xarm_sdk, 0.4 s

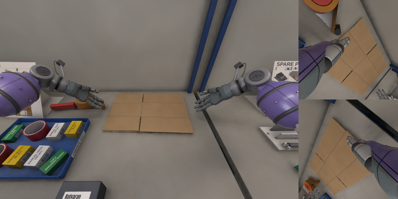R 605 -199 170, 5 99 -14, 34 -15 -93, 29, tips 56 104 74, 27 143 97, 4 153 102, -18 145 97. L 608 240 171, 4 -99 -13, -34 -13 93, 30, tips 56 -104 75, 26 -143 96, 5 -153 102, -18 -145 97. Base. Head 2 40. Camera 170 2 506, 77 2 -64, 3 -100 0
right.set_servo_cartesian([605.2, -199.2, 170.4, -98.4, -19.9, -0.3])
right.set_gripper_position(260)
right.move_thumb(55.7, 103.8, 74.0)
right.move_index(26.9, 143.4, 96.7)
right.move_middle(4.2, 152.9, 102.5)
right.move_ring(-17.7, 145.1, 97.4)
left.set_servo_cartesian([607.9, 240.3, 171.1, 97.7, -20.1, -0.4])
left.set_gripper_position(263)
left.move_thumb(55.5, -103.7, 74.8)
left.move_index(26.4, -143.4, 96.5)
left.move_middle(4.7, -153.4, 101.7)
left.move_ring(-17.8, -145.0, 97.3)
base.move(0.0, 0.0, 0.0)
head.move(1.6, 40.0)

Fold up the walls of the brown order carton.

right.set_servo_cartesian([605.0, -196.8, 117.8, -98.4, -19.9, -0.2])
right.set_gripper_position(263)
right.move_thumb(55.6, 103.7, 74.1)
right.move_ring(-17.6, 144.4, 96.8)
left.set_servo_cartesian([607.7, 242.0, 118.8, 97.7, -20.1, -0.4])
left.set_gripper_position(266)
left.move_thumb(55.7, -104.1, 75.1)
left.move_middle(3.9, -153.9, 101.7)
base.move(0.0, 0.2, 0.0)
